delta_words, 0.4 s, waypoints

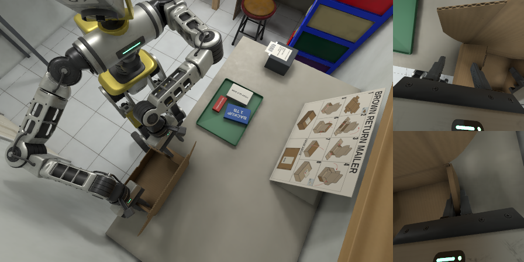R -189 812 -6, 44 85 -28, -53 -1 -85, 9. L -70 706 204, 32 93 -20, -52 0 -85, 58. Base. Camera 1702, 1 94 35, 100 -1 0

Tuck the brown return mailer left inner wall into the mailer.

R right 1 down 19 away 1 tipaway 0 close 3 L left 8 down 44 near 26 tipnear 2 tipright 4 open 10 B500500500
